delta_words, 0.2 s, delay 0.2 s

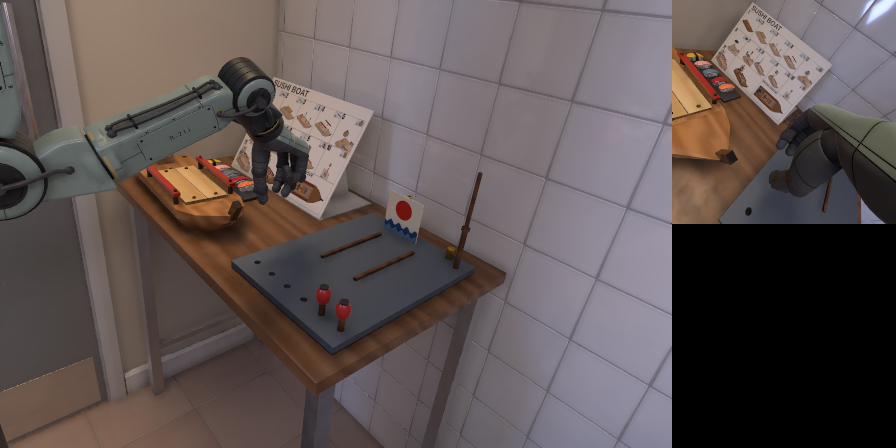R -90 377 842, -7 100 6, 52 -2 85, 36, tips 20 29 149, 31 84 150, 8 84 149, -13 48 79. Base. Camera 1372, 5 46 89, 100 -10 0

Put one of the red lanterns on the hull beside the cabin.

R right 51 up 3 near 87 tipnear 2 ccw 4 tipright 1 close 1t500501500i500500500m500500500r500500500 B500500500
